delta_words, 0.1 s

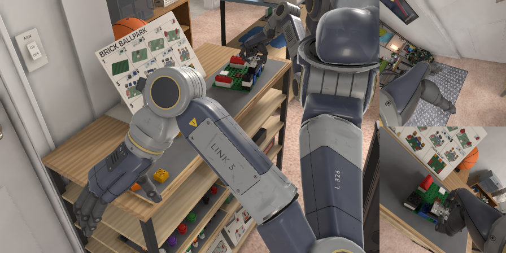R 194 674 1271, 0 100 0, -90 0 45, 16, tips 17 25 107, 18 68 108, 6 45 64, -10 42 58, -22 42 53. L -154 459 395, 0 100 0, 95 0 31, 96, tips 15 12 123, 21 -106 124, 4 -106 125, -13 -107 122, -28 -104 102. Base. Camera 755, -5 60 80, 100 9 0

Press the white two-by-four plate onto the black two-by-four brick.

R down 2 tipaway 0 close 15t500503499i501495498m500500500r500500500l501499501 L right 0 B500500500
